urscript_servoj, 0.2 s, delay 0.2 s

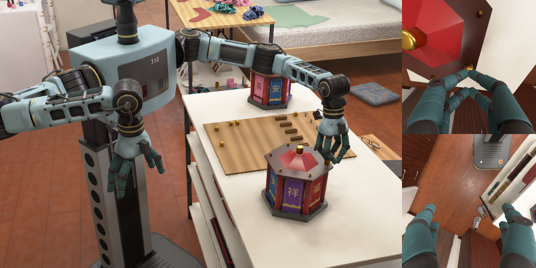R joints 121 72 -106 122 105 -97 -40, 384 -277 314, 0 0 -100, 0 100 0, 112, tips 19 -66 131, 19 66 131, -19 66 131, -19 -66 131. L joints 79 37 -73 60 -102 84 86, 631 275 206, 16 -7 -98, 43 90 0, 0, tips 18 6 131, 19 -8 131, -19 -5 131, -19 5 131. Torso joints 733. Base. Camera 1118 -829 979, -58 63 -51, 74 68 -1
servoj([2.1105, 1.2597, -1.8414, 2.1372, 1.8383, -1.6901, -0.6993]) # right
rq_move(0) # right
set_thumb([0.019, -0.066, 0.131]) # right
set_index([0.019, 0.066, 0.131]) # right
set_middle([-0.019, 0.066, 0.131]) # right
set_ring([-0.019, -0.066, 0.131]) # right
servoj([1.3849, 0.6425, -1.2813, 1.0518, -1.7802, 1.4708, 1.5084]) # left
rq_move(255) # left
set_thumb([0.018, 0.006, 0.131]) # left
set_index([0.019, -0.008, 0.131]) # left
set_middle([-0.019, -0.005, 0.131]) # left
set_ring([-0.019, 0.005, 0.131]) # left
set_torso([0.733])
set_base([0.000, 0.000, 0.0000])

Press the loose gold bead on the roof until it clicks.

servoj([2.1063, 1.2448, -1.8430, 2.1195, 1.8395, -1.6880, -0.7036]) # right
servoj([1.3622, 0.6245, -1.2878, 1.0152, -1.7833, 1.4411, 1.4910]) # left
rq_move(254) # left
set_thumb([0.018, -0.002, 0.128]) # left
set_index([0.019, 0.002, 0.127]) # left
set_middle([-0.019, 0.004, 0.127]) # left
set_ring([-0.019, -0.004, 0.127]) # left
set_torso([0.732])
set_base([0.000, 0.000, -0.0005])
